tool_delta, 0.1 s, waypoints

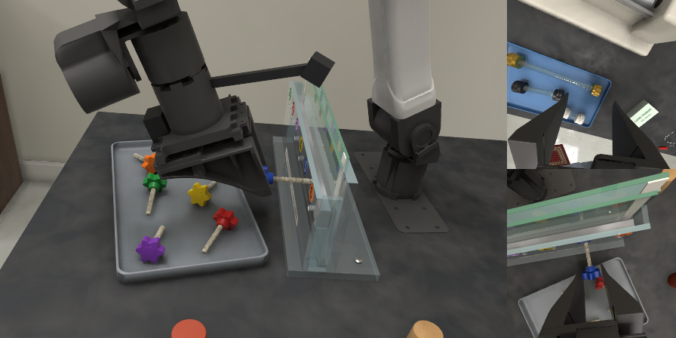R 36 282 431, 37 93 2, 4 0 -100, 31. L -29 249 -83, 6 100 0, 18 -1 -98, 75. Camera 357, 5 53 85, 100 -9 0

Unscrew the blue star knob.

R500500500480502492485 L500500500
